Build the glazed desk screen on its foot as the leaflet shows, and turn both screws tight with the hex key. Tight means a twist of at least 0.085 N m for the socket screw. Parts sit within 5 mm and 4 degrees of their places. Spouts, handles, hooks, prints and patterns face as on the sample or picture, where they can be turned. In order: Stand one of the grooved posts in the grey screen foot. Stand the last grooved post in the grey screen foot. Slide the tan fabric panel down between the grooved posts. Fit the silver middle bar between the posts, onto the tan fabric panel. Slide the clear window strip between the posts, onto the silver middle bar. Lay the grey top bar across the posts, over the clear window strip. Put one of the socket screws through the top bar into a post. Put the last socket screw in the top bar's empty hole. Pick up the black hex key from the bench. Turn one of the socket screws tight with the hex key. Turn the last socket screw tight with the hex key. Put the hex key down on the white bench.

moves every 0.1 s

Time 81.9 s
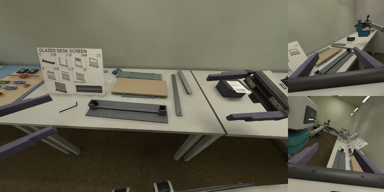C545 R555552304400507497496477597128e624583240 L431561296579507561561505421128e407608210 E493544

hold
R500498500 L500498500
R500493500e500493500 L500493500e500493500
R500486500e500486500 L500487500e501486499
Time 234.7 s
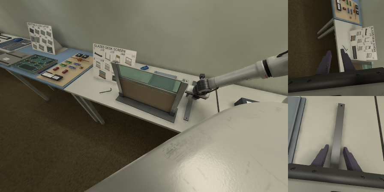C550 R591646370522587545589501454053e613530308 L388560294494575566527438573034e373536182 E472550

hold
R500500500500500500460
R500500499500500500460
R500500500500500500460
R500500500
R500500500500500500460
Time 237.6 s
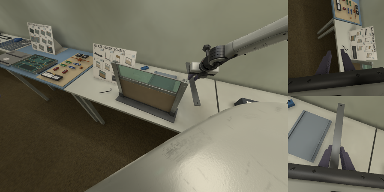C550 R579606378508586551599499487029e604496301 L388560294493575566527438574034e373536182 E472550

R472465513501481499500e487478492
R470466511501482499500e498489490
R468466509500482499500e504495490
R466467505500481499500e507500492
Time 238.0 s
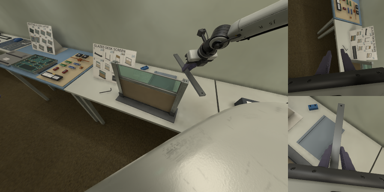C550 R565591383494586551599497515029e601489297 L388560294494575566527438574034e373536182 E472550

R463467503500481500500e509504494
R461468500500481500500
R459469498500481499500
R458471494500481499500
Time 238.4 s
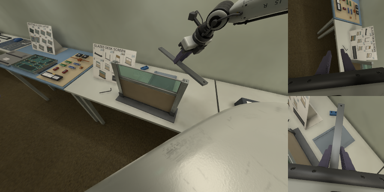C550 R547577382481586547590497543029e604491296 L388560294493575566527438574034e373536182 E472550

R457473490500481500500
R456475486500481501500
R456478482499481501500
R456481478499481501500
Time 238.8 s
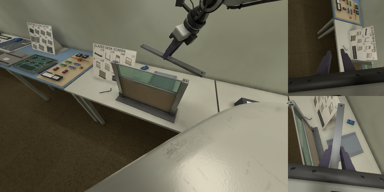C550 R530567377470587539576497565029e602492298 L388560294493575566527438574034e373536182 E472550

R456483475499482501500
R457486470499482501500
R459488466499482501500
R464494466499484502500
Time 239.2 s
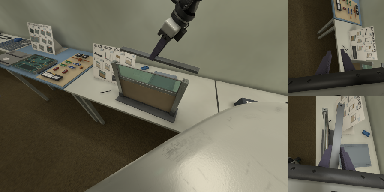C550 R511561364460587528555499584029e598490301 L388560294493575566527438574034e374536182 E472550

R470500470499487502500
R481508480499492501500
R491514489499496500500
R497514496500498501500
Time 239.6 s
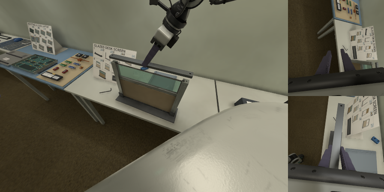C550 R502564354455587521543500591029e595490303 L388560294494575566527438574034e374536182 E472550

R500510499
hold
R501501500
hold
hold
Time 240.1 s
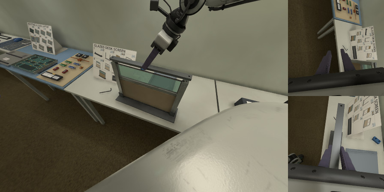C550 R502567354454586521542500591029e596491304 L388560294494575566527438573034e374536182 E472550

R500499500
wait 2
R500501500
R500503500
R499505500500501500500
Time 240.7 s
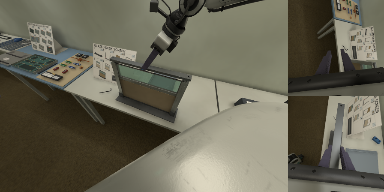C550 R501568354454586521542500591029e596491304 L388560294494575566527438574034e373536182 E472550

R499506501
R499506500
R500505500
R500503500
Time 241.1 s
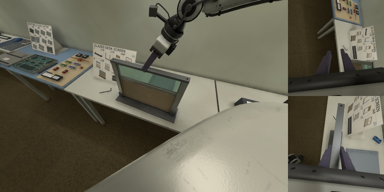C550 R501571354454586521543500590029e595491305 L388560294494575566527438574034e374536182 E472550

hold
hold
R500502500500500500523
hold
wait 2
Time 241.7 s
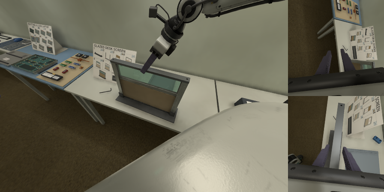C550 R501571354454586521543500590052e594491305 L388560294494575566527438573034e374536182 E472550

hold
hold
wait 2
R502495499
R504489498
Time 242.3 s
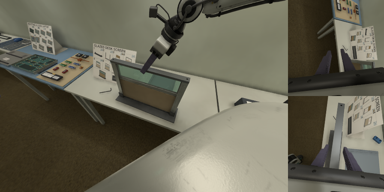C550 R501571354454586521543500590052e595491305 L388560294494575566527438574034e374536182 E472550

R506481497
R508474496
R510469495
R510468496500501500497
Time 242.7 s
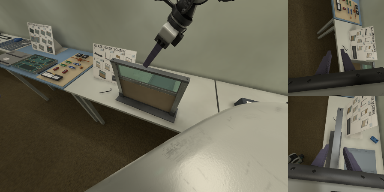C550 R505560352454586522543500590052e600491300 L388560294494575566527438573034e374536182 E472550

R510474498501502500500
R510483501501504502500
R509497508503508505500
R509509513504510507500
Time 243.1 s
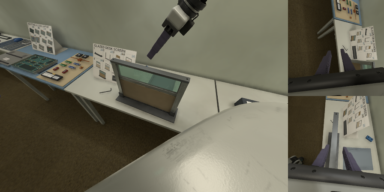C550 R509552353453584527549500587049e605492295 L388560294494575566527438573034e374536182 E472550

R508515515505511508500
R506516515505512508500
R505512511504509506500e506504496
R503507507503505503500
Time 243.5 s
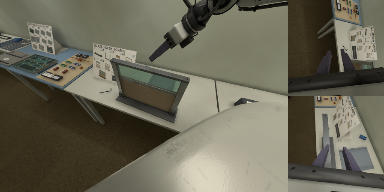C550 R512559359449576540562501578049e609495293 L388560294494575566527438573034e374536182 E472550

R502504503501503501500
hold
R500500500500500500500
hold
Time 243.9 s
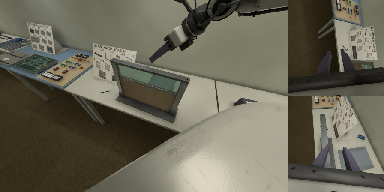C550 R513560360449575542564501577049e609495293 L388560294494575566527438574034e374536182 E472550

R500500501 B501500500
B508500498
B519500494
B533500491
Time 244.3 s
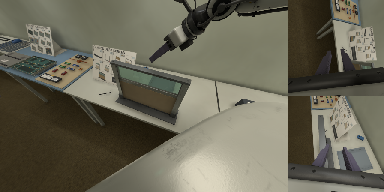C550 R513560360449575542564501577049e610495292 L388560294493575566527438573034e374536180 E472550

B545499488
B554499486
B558499484
B560499484
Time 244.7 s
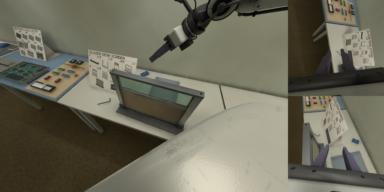C550 R513560360449575542564501577049e611495290 L388560294494575566527438573034e375536178 E472550

B558499485
B552500486
B544500488
B533500491
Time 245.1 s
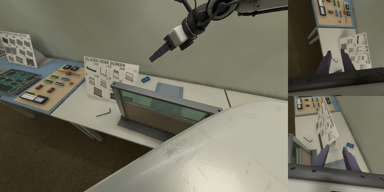C550 R513560360449575542564501577049e610495291 L388560294494575566527438574034e375536179 E472550

B520500494
hold
B500500496
B499500489
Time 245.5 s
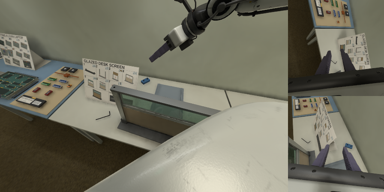C550 R513560360449575542564501577049e609495293 L388560294494575566527438574034e374536182 E472550

B500500481
B500500474
R501500500 B500500467
L501500500 B500500460
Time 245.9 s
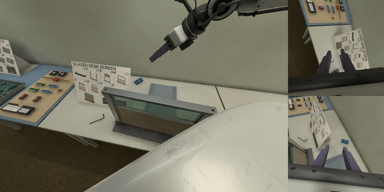C550 R513560360449575542564501577049e608495294 L388560294494575566527438573034e374536180 E472550

B501500454
B501500448
R501500500 L500500501 B500500443
B500500438
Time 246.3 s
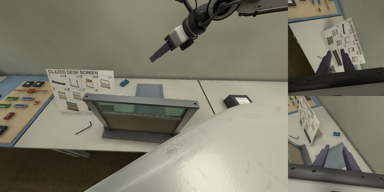C550 R513560360449575542564501577049e608495295 L388560294494575566527438574034e374536179 E472550

B500500433
B500500429
B500500425
B500500422
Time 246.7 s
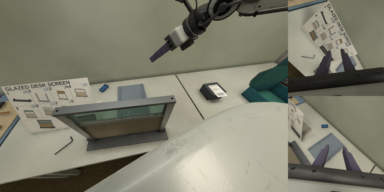C550 R513560360449575542564501577049e608495295 L388560294494575566527438574034e375536178 E472550

B500500421
B500500420
L500500500 B500500418
B500500418
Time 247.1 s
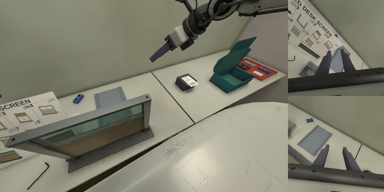C550 R513560360449575542564501577049e610495292 L388560294494575566527438574034e373536182 E472550

B500500419
B500500420
B500500422
B500500425
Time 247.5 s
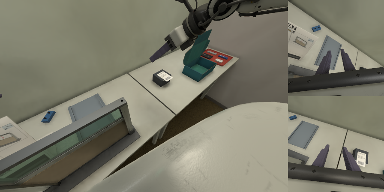C550 R513560360449575542564501577049e608495295 L388560294494575566527438574034e374536178 E472550

B500500428
B500500431
B500500436
B500500441
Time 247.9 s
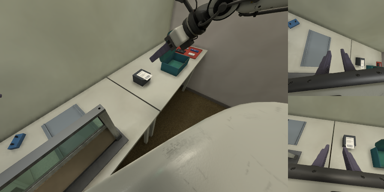C550 R513560360449575542564501577049e608495295 L388560294494575566527438574034e374536179 E472550

B500500446
B500500452
B500500459
R499500500 B500500465
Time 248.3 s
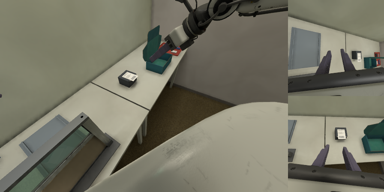C550 R513560360449575542564501577049e609495294 L388560294494575566527438574034e374536181 E472550

L499500499 B500500471
B500500479
B500500487
R499500500 L499500499 B500500494
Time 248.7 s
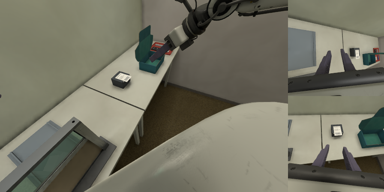C550 R513560360449575542564501577049e609495293 L388560294493575566527438574034e373536182 E472550

hold
hold
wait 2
E504500
E521500
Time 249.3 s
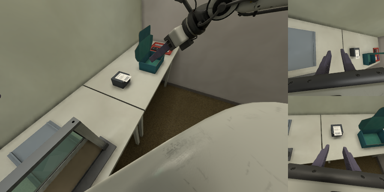C550 R513560360449575542564501576049e610495292 L388560294494575566528438573034e373536182 E472550

E551500
E585500
E614500
E631500
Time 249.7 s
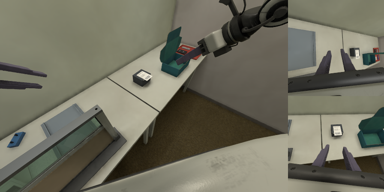C550 R551560350464575556585501553049e623495256 L412560326514575565549438562034e364536223 E490550

E634500
E623500
E599500
E564500
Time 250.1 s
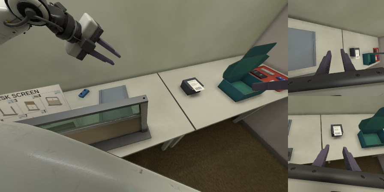C550 R601560311495575566600501506049e619495194 L468560356543575550572438531034e376536289 E519550

hold
hold
hold
hold
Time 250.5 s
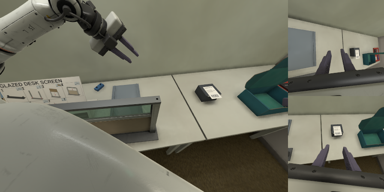C550 R613560293506575566599501490049e611495175 L488560360551575542576438519034e387536309 E528550

hold
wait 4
L495505502500502501488
L488511504500505503500
L478519508499509506500
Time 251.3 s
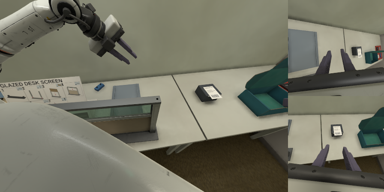C550 R613560293506575566599501490049e611495175 L485564361550577539579441515034e386536307 E528550

L470526511499513508500
L465530512499515509500
L462532513499515510500
L462532514500516510500
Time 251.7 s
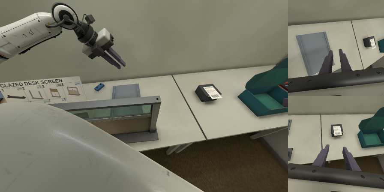C550 R613560293506575566599501490049e611495175 L469577367547584527588453497022e382537302 E528550

L462532514500516510500
L461533514500515511500
L462533513499516511500
L462532514499516511500
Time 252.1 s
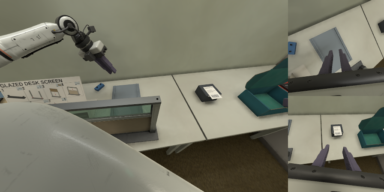C550 R613560293506575566599501490049e611495175 L452592373538591515591466475022e382538302 E528550

L461532514500515510500
L461532514500516510500
L461531515500516511500
L461532515500515511500
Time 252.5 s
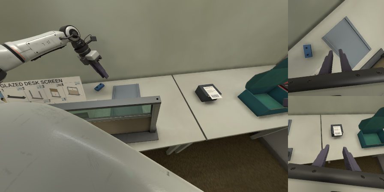C550 R613560293506575566599501490049e611495175 L434606379526596507586480454022e385541306 E528550

L461532515500515511500
L461531515500516511500
L461531515500516510500e514507514
L461531515500515510500e516506516
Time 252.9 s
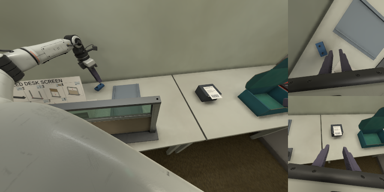C550 R613560293506575566599501490049e611495175 L417620386512599501575491434022e390544311 E528550

L462530516500515510500
L468530513500513509500
L476529509500509507500
L486522506501505504500
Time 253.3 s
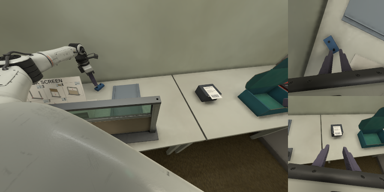C550 R613560293506575566599501490049e611495175 L405632390502600499564498423022e399549317 E528550

L494515503501502502500
hold
L500502500
L500500500
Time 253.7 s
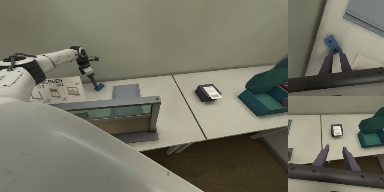C550 R613560293506575566599501490049e611495175 L403636391500600500562500422022e400551318 E528550

hold
L500500501
L501503501
L502506502
L501509503
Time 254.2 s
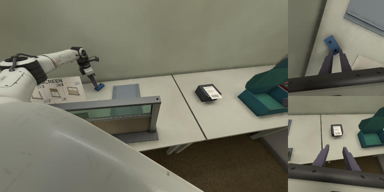C550 R613560293506575566599501490049e611495175 L404637392500600500563500422022e401551319 E528550

L501511502
L501509501
L500505501501501500500
hold
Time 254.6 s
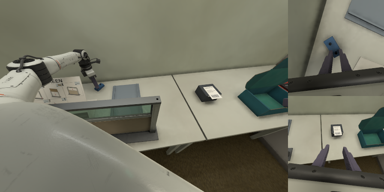C550 R613560293506575566599501490049e611495175 L404641392500600500562500422022e403553320 E528550

L500500500500500500500
hold
L500500500500500500478
hold
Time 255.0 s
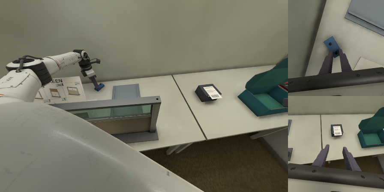C550 R613560293506575566599501490049e611495175 L404641392500600500562500422022e403553320 E528550

hold
hold
hold
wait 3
L500495500
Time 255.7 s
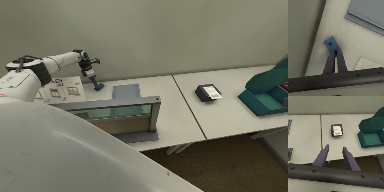C550 R613560293506575566599501490049e611495175 L404641392500600500562500422008e403553320 E528550

L500488500
L500479500
L501471500
L503467498499499500500
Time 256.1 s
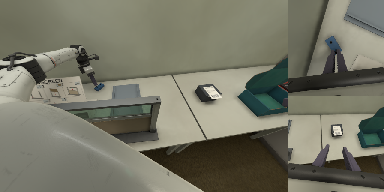C550 R613560293506575566599501490049e611495175 L404634392500600501562500422008e400549318 E528550

L508466494499498500500
L518469488499495499500
L528473482498493498500
L536476477497491498500
